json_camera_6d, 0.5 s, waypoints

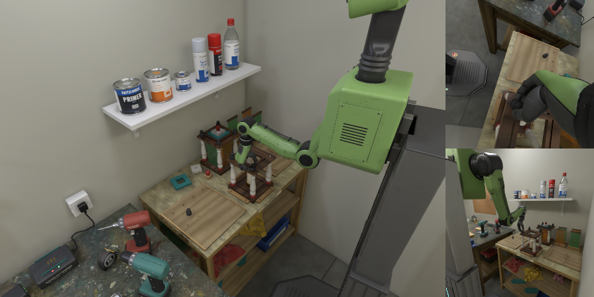R 141 80 1300, 54 50 68, -71 71 4, 21, tips 15 28 124, 23 63 125, 5 66 125, -10 41 57. Base. Camera 1067, -5 -81 -58
{"arm": {"position": [0.141, 0.080, 1.300], "rotation": [0.461, 0.504, -0.730, -0.707, 0.706, 0.042], "gripper": 0.021, "thumb": [0.015, 0.028, 0.124], "index": [0.023, 0.063, 0.125], "middle": [0.005, 0.066, 0.125], "ring": [-0.010, 0.041, 0.057]}, "base": [0.000, 0.000, 0.000]}

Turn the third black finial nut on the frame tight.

{"arm": {"position": [0.142, 0.076, 1.305], "rotation": [-0.619, 0.508, -0.600, -0.617, 0.159, 0.771], "gripper": 0.006, "thumb": [0.017, 0.049, 0.118], "index": [0.022, 0.056, 0.123], "middle": [0.005, 0.056, 0.121], "ring": [-0.010, 0.042, 0.056]}, "base": [0.000, 0.000, 0.000]}
